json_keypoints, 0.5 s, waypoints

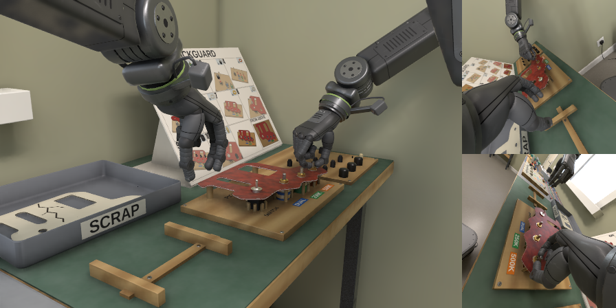R 463 -126 31, 1 7 -100, 8 99 7, 3, tips 14 28 90, 15 51 90, 5 36 59, -9 34 53, -18 33 48. L 383 177 108, 0 0 -100, -38 92 0, 40, tips 13 -13 104, 20 -66 105, 6 -65 105, -8 -34 56, -18 -33 50. Base. Camera -68 461 273, 78 -57 -26, -59 -81 1
{"right": {"points": [461.7, -134.2, 150.5, 461.8, -137.4, 30.0, 463.7, -114.6, 31.6], "thumb": [14.0, 27.8, 89.9], "index": [15.3, 50.6, 90.0], "middle": [5.2, 36.1, 59.1], "ring": [-8.6, 33.7, 52.5], "little": [-17.9, 33.2, 47.7]}, "left": {"points": [383.3, 177.5, 228.1, 371.5, 205.1, 108.2, 394.3, 149.8, 108.1], "thumb": [12.8, -13.1, 104.3], "index": [19.6, -65.7, 105.2], "middle": [5.5, -65.3, 104.9], "ring": [-7.9, -33.8, 55.6], "little": [-17.7, -32.6, 50.0]}, "base": [0.0, 0.0, 0.000]}

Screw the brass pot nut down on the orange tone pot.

{"right": {"points": [467.7, -129.1, 149.7, 472.3, -132.1, 29.0, 450.2, -115.4, 30.9], "thumb": [14.9, 25.8, 90.9], "index": [15.1, 53.6, 91.7], "middle": [5.2, 36.4, 62.5], "ring": [-8.6, 33.5, 54.6], "little": [-17.3, 32.9, 49.9]}, "left": {"points": [384.0, 177.6, 228.0, 372.2, 205.0, 108.0, 394.9, 150.1, 108.0], "thumb": [13.0, -12.8, 104.3], "index": [19.6, -65.1, 105.2], "middle": [5.0, -66.1, 104.9], "ring": [-8.7, -33.9, 55.8], "little": [-17.5, -32.6, 50.1]}}
